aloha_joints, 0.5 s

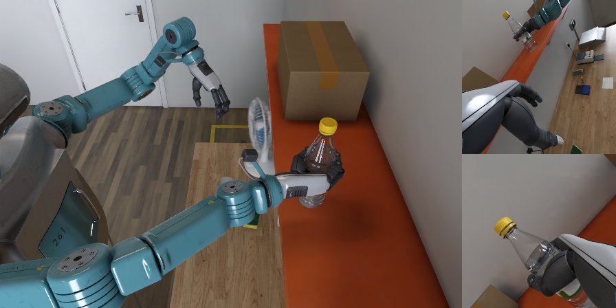R joints 110 8 -115 58 6 -21 -154, 709 41 821, 47 88 5, 88 -47 -4, 18, tips 15 28 122, 21 62 123, 4 60 122. L joints 72 57 -26 98 87 -102 -2, 440 340 716, 0 0 -100, -81 58 0, 68, tips 15 -5 125, 24 -89 125, 7 -89 125. Torso joints 739. Camera 532 -504 1324, -3 73 -68, 100 3 -1
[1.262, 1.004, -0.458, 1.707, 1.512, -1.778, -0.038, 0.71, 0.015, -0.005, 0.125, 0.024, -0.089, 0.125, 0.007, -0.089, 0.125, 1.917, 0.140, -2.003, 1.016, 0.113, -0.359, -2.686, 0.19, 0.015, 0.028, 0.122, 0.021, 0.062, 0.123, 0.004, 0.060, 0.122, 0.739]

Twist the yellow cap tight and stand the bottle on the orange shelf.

[1.263, 1.001, -0.460, 1.704, 1.511, -1.779, -0.039, 0.71, 0.015, -0.005, 0.125, 0.024, -0.089, 0.125, 0.006, -0.089, 0.125, 1.915, 0.138, -2.007, 1.013, 0.116, -0.355, -2.686, 0.73, 0.016, -0.003, 0.125, 0.022, 0.104, 0.121, 0.004, 0.096, 0.123, 0.739]
